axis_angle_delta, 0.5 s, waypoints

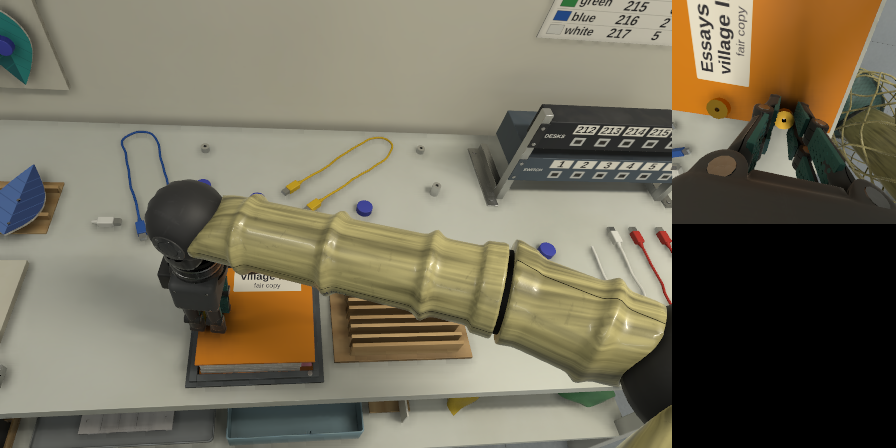R 478 208 878, 0 1 -100, -83 -56 0, 21. Camera 306 -67 1522, 53 29 -80, 60 -79 11

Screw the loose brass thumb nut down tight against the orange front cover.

position: 0.1 -0.1 0.1; rotation: -0.18 -0.07 -0.98 0.8; gripper: 3.5
